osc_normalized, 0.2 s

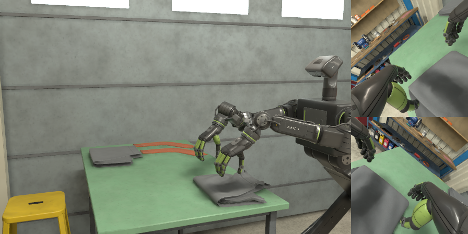R 652 26 934, -2 7 -100, 99 13 -1, 60, tips 15 10 124, 21 84 125, 4 84 125, -13 85 122, -27 86 109. L 653 230 935, 0 -7 -100, -99 14 -1, 59, tips 15 -10 124, 21 -84 125, 4 -84 125, -13 -85 122, -27 -86 109. Base. Camera 1186 1317 1329, -28 -95 -16, -96 28 0

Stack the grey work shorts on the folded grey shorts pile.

[0.106, 0.012, -0.068, 0.000, 0.000, 0.000, -0.25, 0.000, 0.000, 0.000, 0.000, 0.000, 0.000, 0.000, 0.000, 0.000, 0.000, 0.000, 0.000, 0.000, 0.000, 0.000, 0.113, 0.019, -0.074, 0.004, 0.007, -0.004, -0.23, 0.000, 0.000, 0.000, 0.000, 0.000, 0.000, 0.000, 0.000, 0.000, 0.000, 0.000, 0.000, 0.000, 0.000, 0.000, 0.000, 0.000, 0.000]
